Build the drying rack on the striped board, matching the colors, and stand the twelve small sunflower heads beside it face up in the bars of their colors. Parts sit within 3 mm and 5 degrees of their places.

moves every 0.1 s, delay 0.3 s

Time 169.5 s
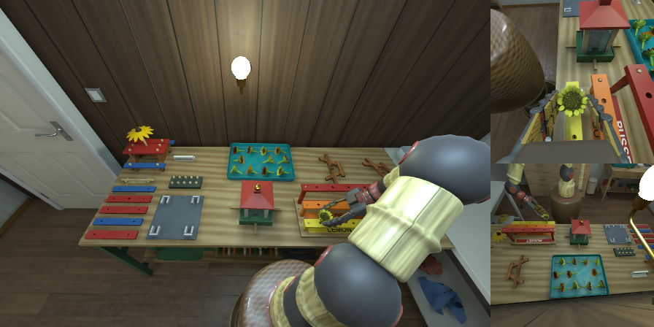C549 R587694344443582500500500600057e575558296

R500504498
R500504499
R500504499
R499504499
R499504499
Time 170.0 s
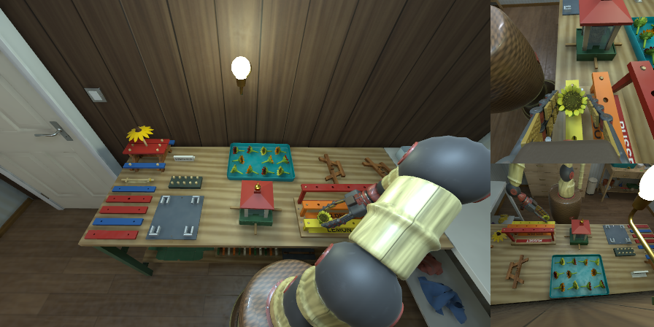C549 R587697343443582500500500600057e577560297

R499503499
R500503498
R500504498
R499504499
R499504499
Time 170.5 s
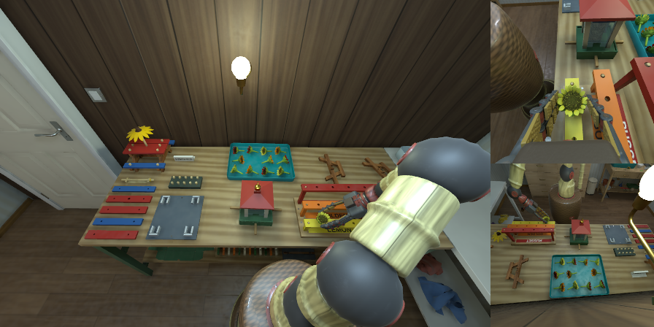C549 R587700344443582500500500600057e578561298

R499504499
R500504498
R500504498
R499502499
R499500499
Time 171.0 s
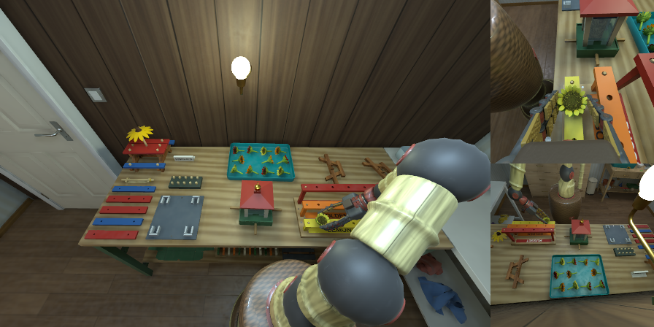C549 R587703344443582500500500600057e579563299

hold
hold
R499498499500500500510
R499498499500500500508
hold
hold
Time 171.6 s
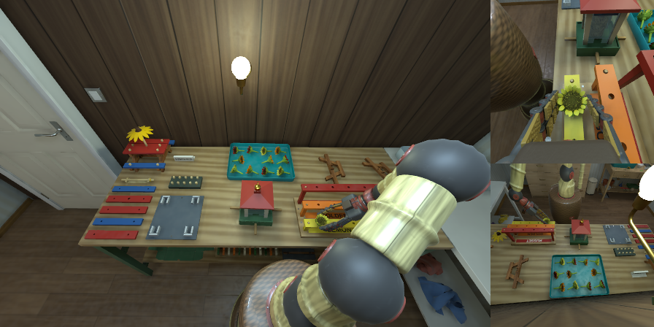C549 R587704344443582500500500600057e579563300

hold
hold
R500494498
R501485498
R501482499
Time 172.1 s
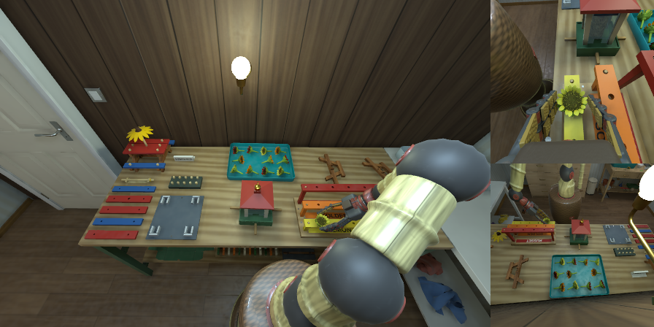C549 R586704344443582500500500600065e579563300

R500488499
Re503494504
R500498500500500500505
R501484499
R502462498
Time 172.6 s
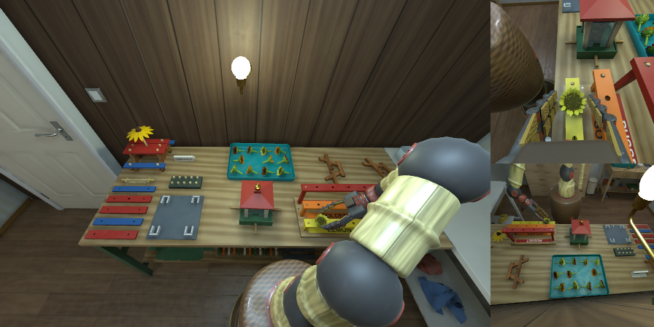C549 R587699344443582500500500600065e578560298

R502446498
R502443498
R503443499
R504443499
R504443499
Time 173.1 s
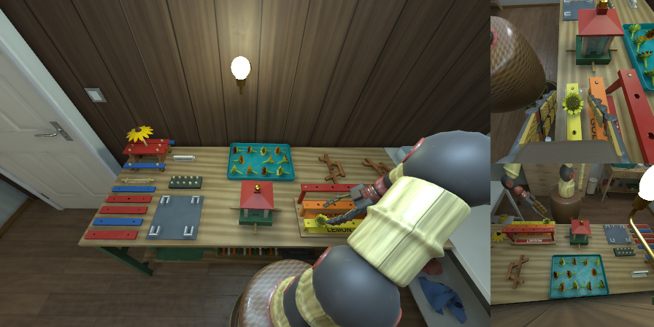C549 R589677344444583500501500600070e570551291

R504443499
R504443499
R503443499
R500444498500500500500
R496445496500500498500
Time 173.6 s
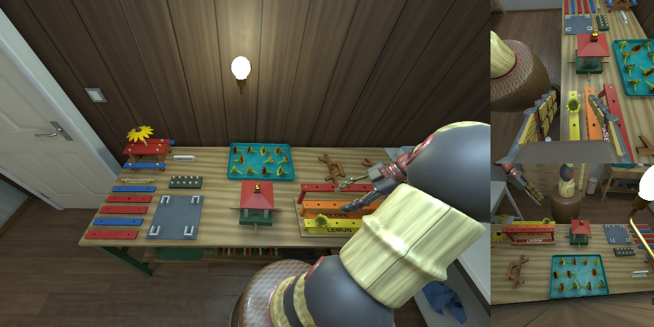C549 R591650344444583500501500600070e560543281

R481463490500501495500
R463487484500502490500
R451507481500502488500
R449514482500502487500
R451518487499502487500
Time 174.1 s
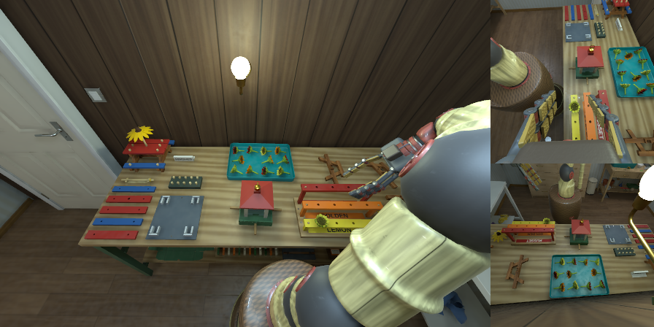C549 R583629340451587501502500600070e544537268

R501499499500500500500
hold
hold
R503500501
hold
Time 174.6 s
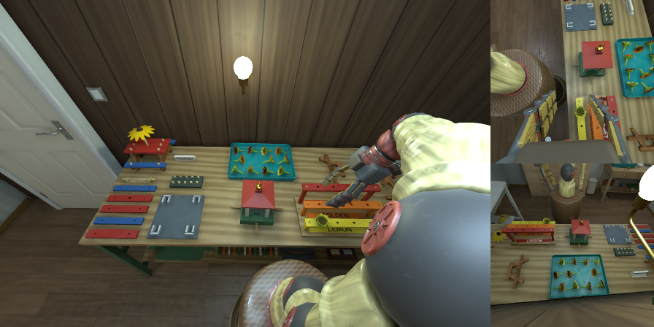C548 R573632337461592502504500600070e536536259

hold
R498502503500500499500
R497508512500501498500
R493516523500501496500
R488523533500502494500
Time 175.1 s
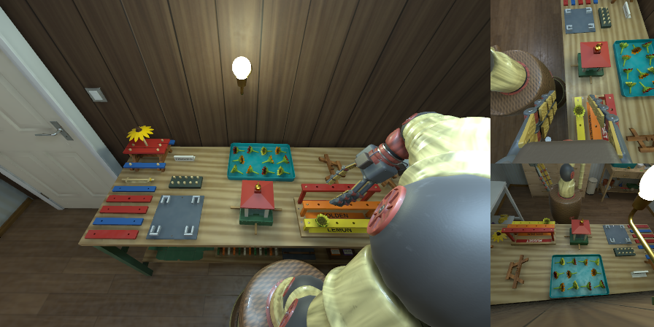C548 R572633339461592502504500600070e536536260

R485527539500502493500
R484529541500503492500
R485530542501503491500
R484529542501503491500
R484529541500503490500
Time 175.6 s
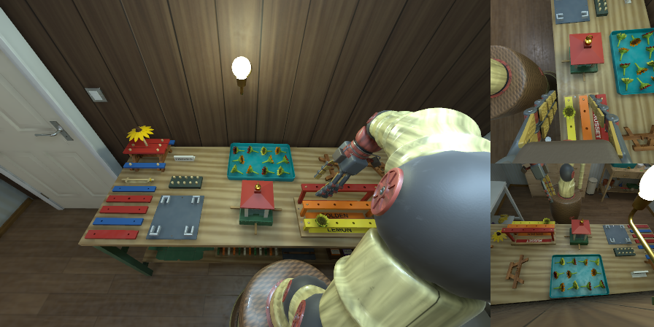C549 R566646355472596501507501600070e541538269

R484530542500503490500
R484530542500502489500
R484530542500502489500
R483529542500503488500
R484530541500503486500
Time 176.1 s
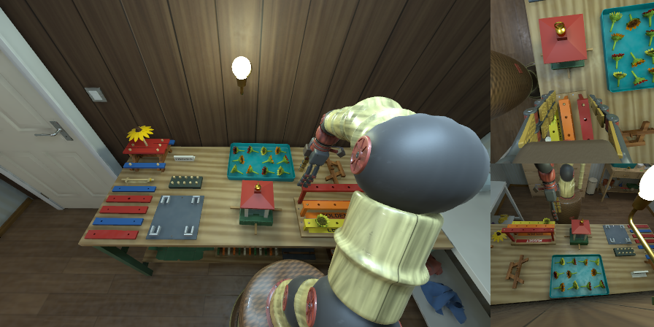C549 R557663378490600500511501599070e544543288

R483530541500503485500
R482530541499503484500
R479529540499502484500
R475529537499502485500
R469527533499501488500
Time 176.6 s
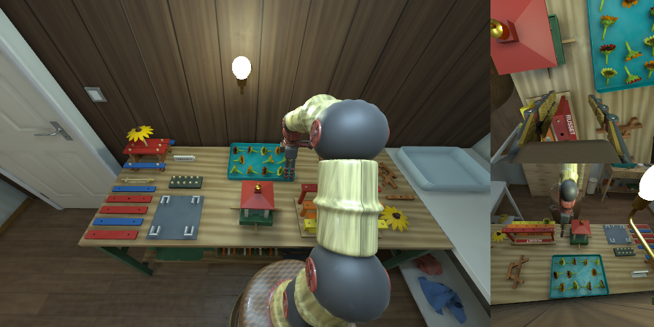C549 R548680400516599497516501599070e537554314

R463525529500500492500
R457521524501500495500
R453518518501499498500
R450514516
R449511516500499500500
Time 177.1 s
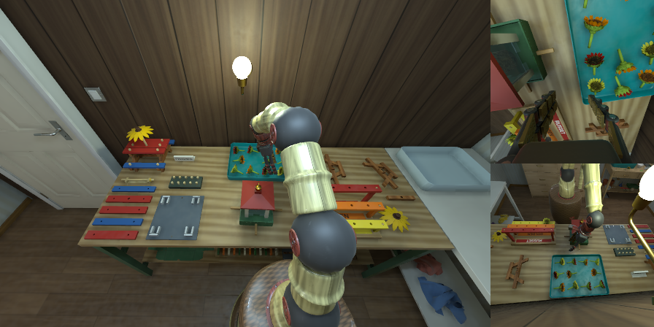C549 R528696418535593494518500598070e523571334

R448510517500499499500
R449510517500500498500
R449508518500500497500
R450507518500500497500
R451507518500501496500
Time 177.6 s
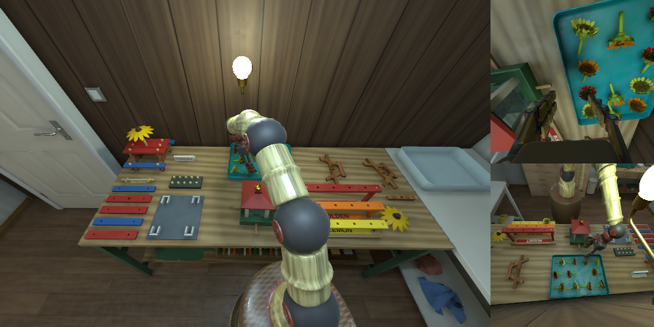C549 R503702426538592493517500599070e508586344

R453506518500501496500
R460507515500500497500
R471510511500500497500
R485512507
R497512503
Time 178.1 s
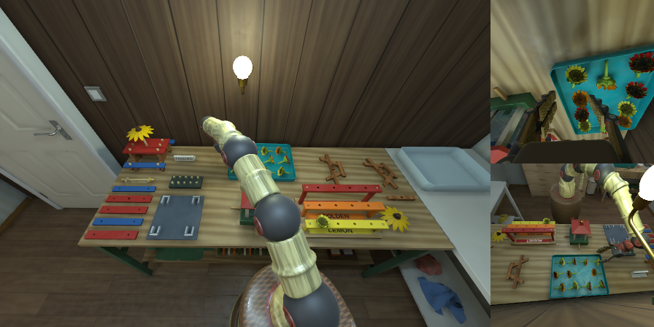C549 R477707436544589492518500598070e492609352

R503508500501500500500
R504503498
R503501498500500500500
hold
hold
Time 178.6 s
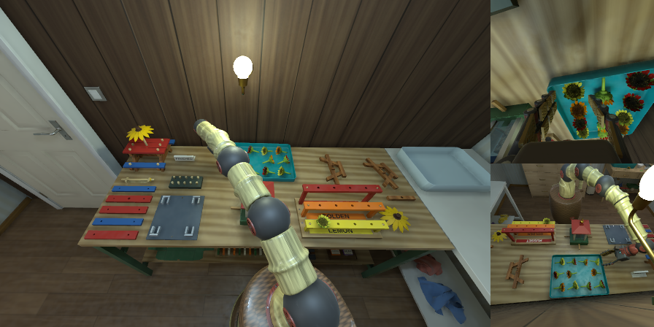C549 R473712438546588492519500598070e489619354

hold
hold
hold
hold
R503498499
R504498499
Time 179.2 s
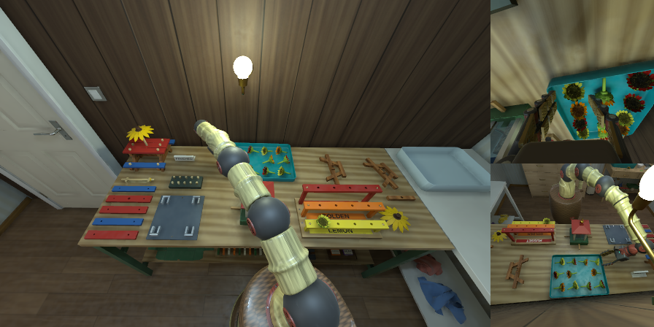C549 R473713438546588491519500598070e489619354

hold
hold
hold
hold
hold
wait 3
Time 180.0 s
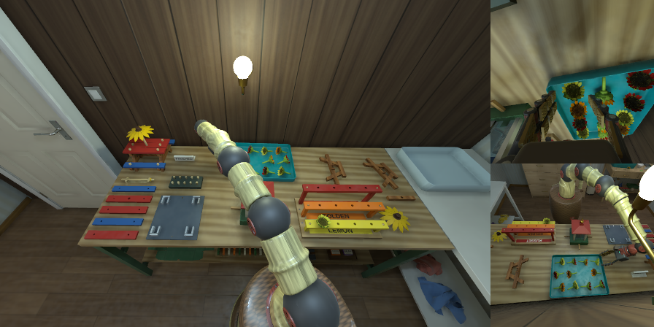C549 R474713438546588491519500598070e489619354

R506507498500500500497
R511515497
R515522497500499500500
R515522498
R513518497
R509512498
R505505499
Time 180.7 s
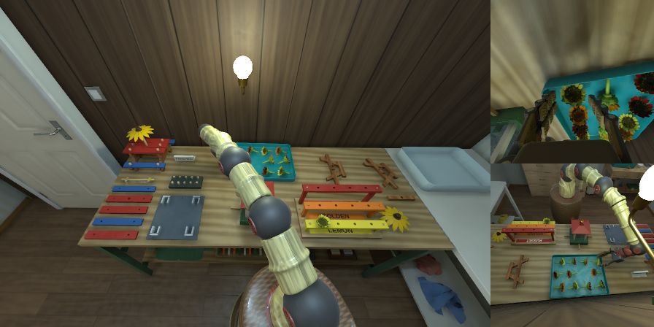C549 R478721437547588492518500598067e491621355

R503502498
hold
hold
hold
R502498499500499500485
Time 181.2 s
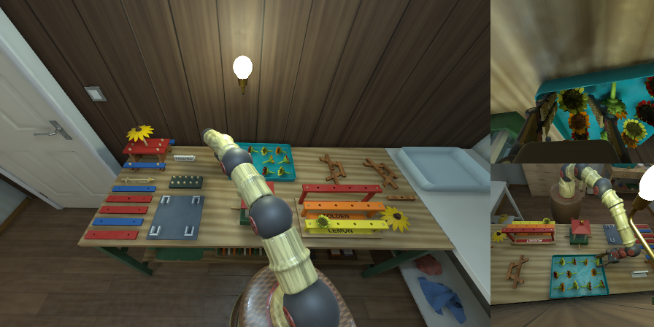C549 R481726437547588492518500598067e492622355

hold
hold
hold
hold
hold
hold
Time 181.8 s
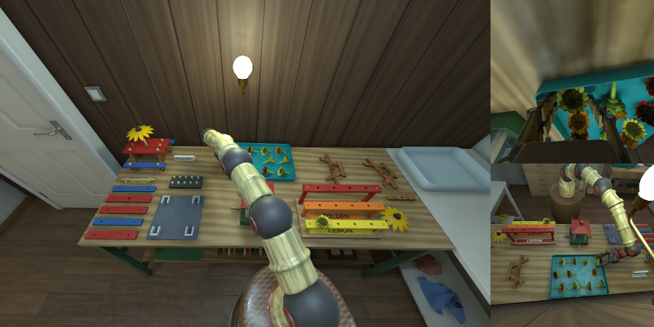C549 R481726437547588492517500599058e492621355

hold
R501499499500500501496
hold
hold
hold
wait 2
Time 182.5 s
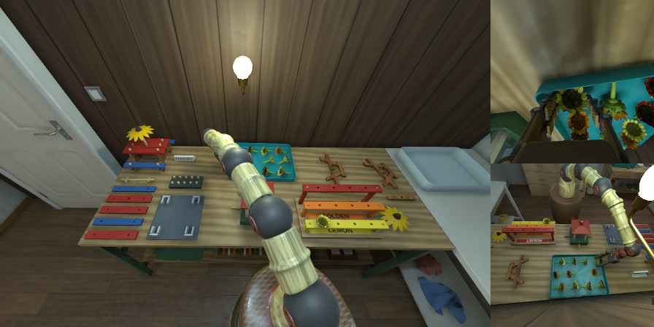C549 R481726437546588492517500599056e492621355

hold
R498490499
R496479499
R498464496501497502500
R505456491501495504500
R517461485501493506500
R528473481501491507500
R534480480501490508500
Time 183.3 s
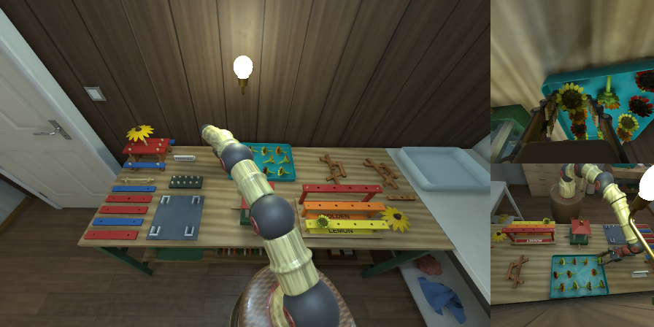C549 R480713435544590495513499599056e494608351

R536478479501491509500
R537477476501491509500
R539475475501492510500
R541473474501494510500
R542471475501497510500
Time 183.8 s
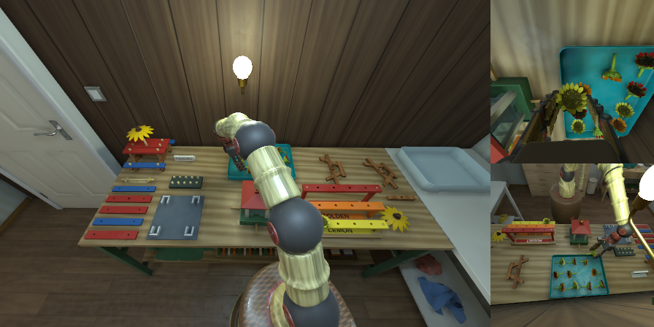C549 R498700424528596506494496600056e509579337

R542471475501500510500
R541472475501503511500
R540473474501506512500
R540475471502506513500
R539477467502505513500
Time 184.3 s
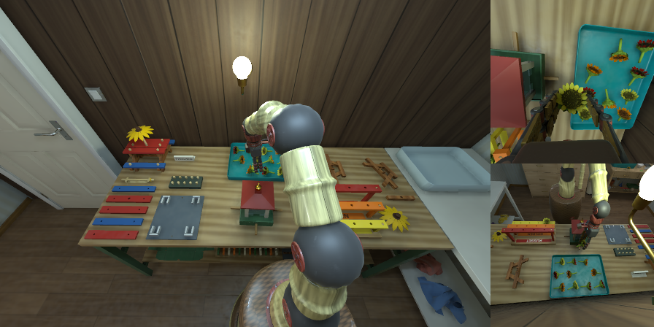C549 R520686411508599510494491599056e527559320

R537480464502505514500
R536482463501504515500
R535484462501503516500
R535486461502502516500
R537490461502501514500
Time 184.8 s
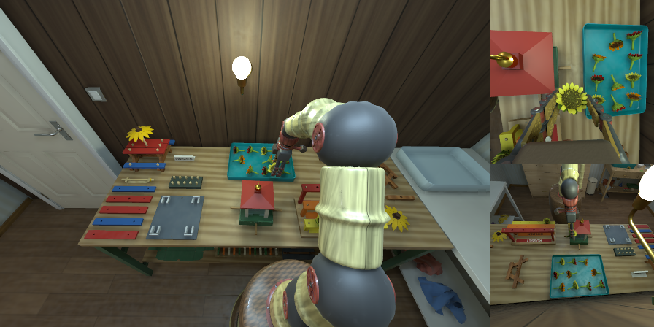C549 R538676396484598514505487599056e541548300

R538495461502499513500
R539499463501497512500
R541502465501496511500
R542506466500495509500
R543509466500494508500
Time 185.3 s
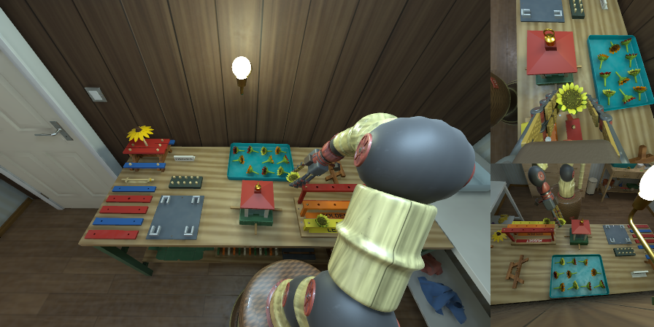C549 R559672376459589519510484598056e551546288

R543511467500493508500
R543512468500492507500
R543514469499492506500
R543515470499491505500
R542517471499491504500
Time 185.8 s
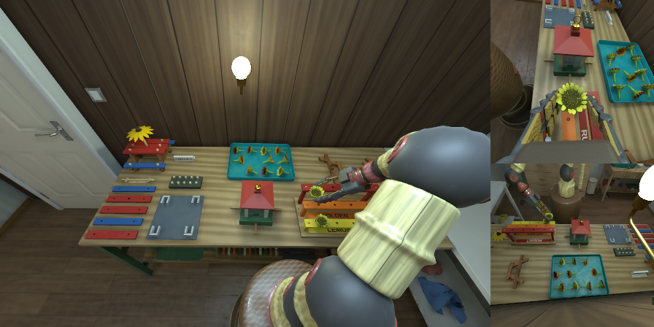C549 R582676359442580515502483599056e567552291

R539517474499491504500
R531516479499493503500
R523515484499494502500
R514513489
R507510494499498500500
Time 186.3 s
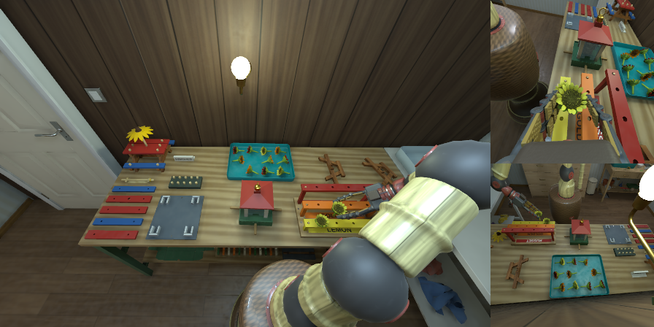C549 R602685346433574507490483598056e586562296

R502506497
R500503498
hold
hold
hold
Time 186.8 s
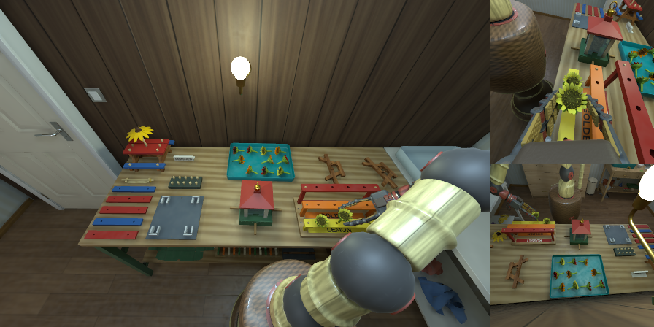C549 R607690343432574504487483598056e591566297

hold
hold
R498499499
R497499499
hold
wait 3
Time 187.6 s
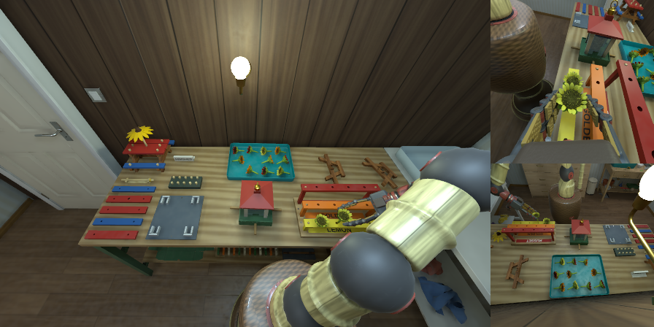C549 R606691343433574503487483598056e591566297

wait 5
R500500500
R500502500
R499503500500500499500
R499503500
R499503500
R499503500
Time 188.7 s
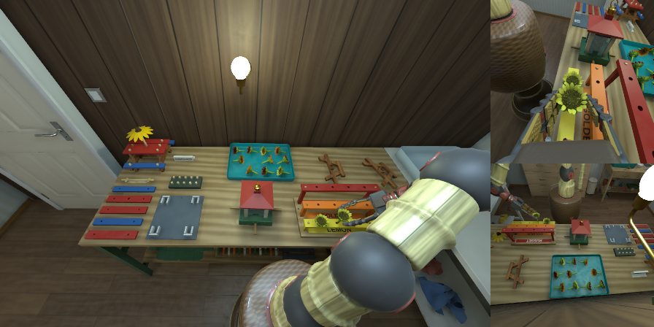C549 R606692344433574503487484598056e591567298

R500504500
R500504499
R499504499
R499503499
R499503499
